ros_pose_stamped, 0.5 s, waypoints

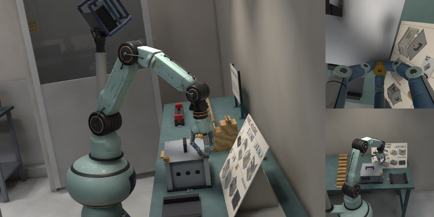R 416 -265 1013, 0 -1 -100, 95 -32 0, 19, tips 0 -18 147, 14 10 147, -15 8 146. Base. Camera 394 -1929 1636, -7 97 -24, 99 4 -13
pose: {position: {x: 0.4165, y: -0.2652, z: 1.0128}, orientation: {x: 0.812, y: 0.583, z: -0.001, w: 0.002}}
gripper: {position: 0.0190}
thumb: {thumb_x: 0.0000, thumb_y: -0.0177, thumb_z: 0.1466}
index: {index_x: 0.0143, index_y: 0.0097, index_z: 0.1471}
middle: {middle_x: -0.0155, middle_y: 0.0083, middle_z: 0.1460}
base: {forward: 0.0000, left: 0.0000, turn_left: 0.000}

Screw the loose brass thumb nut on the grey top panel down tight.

pose: {position: {x: 0.4167, y: -0.2638, z: 1.0133}, orientation: {x: 0.998, y: 0.069, z: 0.000, w: 0.001}}
gripper: {position: 0.0041}
thumb: {thumb_x: 0.0000, thumb_y: -0.0046, thumb_z: 0.1407}
index: {index_x: -0.0019, index_y: -0.0025, index_z: 0.1370}
middle: {middle_x: 0.0007, middle_y: 0.0007, middle_z: 0.1377}
